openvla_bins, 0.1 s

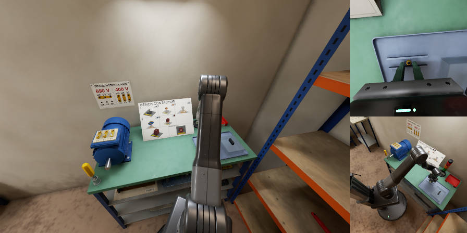R 237 184 945, 0 81 59, 98 -13 18, 21. Base. Camera 739, 0 -81 -59

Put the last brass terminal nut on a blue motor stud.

129 131 130 128 128 128 50 128 128 128
